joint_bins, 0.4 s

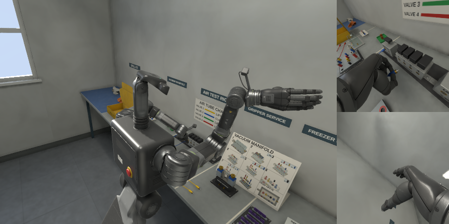R joints 75 -15 12 117 -72 -66 68, 416 -409 729, 86 -50 10, -51 -83 21, 96, tips 15 -12 123, 21 106 124, 4 106 125, -13 107 122, -28 104 102. L joints 81 44 -110 100 35 -79 149, 535 277 98, 36 -14 -92, -37 -93 0, 0, tips 18 -37 105, 19 -57 107, 7 -45 63, -10 -42 56, -22 -42 51. Torso joints 367. Base. Camera -344 -636 924, 55 73 -41, 81 -59 3

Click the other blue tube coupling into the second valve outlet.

128 128 128 128 128 128 128 255 128 128 128 128 128 128 128 128 128 128 128 128 128 128 128 108 112 138 97 131 108 168 0 128 128 128 128 129 127 128 128 128 128 127 127 128 128 128 128 128 128 128
